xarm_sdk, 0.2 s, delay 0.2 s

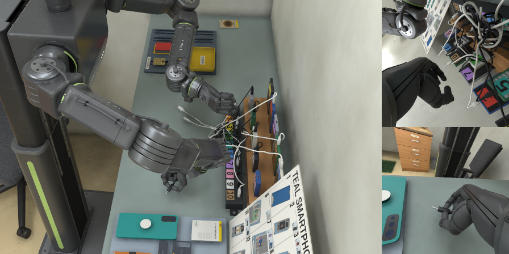R 350 -187 32, -22 -34 -91, -84 55 0, 0, tips 12 31 90, 16 45 91, 6 38 53, -9 36 47, -19 35 43. L 528 32 192, 96 23 -14, -23 97 0, 6, tips 14 -26 90, 15 -53 92, 5 -37 62, -9 -34 55, -18 -32 50. Base. Camera 492 -991 1109, -7 70 -71, 99 11 0
right.set_servo_cartesian([350.0, -187.5, 32.4, -179.9, -24.0, -123.4])
right.set_gripper_position(0)
right.move_thumb(12.3, 30.6, 89.5)
right.move_index(15.9, 45.0, 91.0)
right.move_middle(5.7, 38.1, 52.8)
right.move_ring(-8.6, 35.9, 46.8)
right.move_little(-18.6, 35.2, 42.9)
left.set_servo_cartesian([527.6, 31.6, 191.5, 179.3, 81.9, -167.3])
left.set_gripper_position(60)
left.move_thumb(14.2, -26.4, 90.5)
left.move_index(15.1, -52.9, 92.1)
left.move_middle(5.0, -36.6, 62.1)
left.move_ring(-8.7, -34.1, 55.5)
left.move_little(-18.3, -32.5, 49.9)
base.move(0.0, 0.0, 0.0)

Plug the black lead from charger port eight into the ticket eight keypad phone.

right.set_servo_cartesian([355.5, -220.2, 36.5, -179.8, -24.2, -121.0])
right.move_thumb(18.2, 53.1, 73.7)
right.move_index(21.0, 24.5, 73.4)
right.move_middle(5.7, 37.8, 52.4)
right.move_ring(-8.7, 36.1, 46.5)
right.move_little(-18.0, 35.1, 42.6)
left.set_servo_cartesian([527.4, 31.5, 191.6, 179.0, 82.0, -167.7])
left.set_gripper_position(63)
left.move_thumb(14.2, -26.1, 90.4)
left.move_index(15.0, -53.3, 91.4)
left.move_middle(4.7, -36.7, 62.0)
left.move_ring(-8.8, -34.5, 54.7)
left.move_little(-17.7, -32.6, 49.3)
base.move(-0.1, -0.2, 0.0)
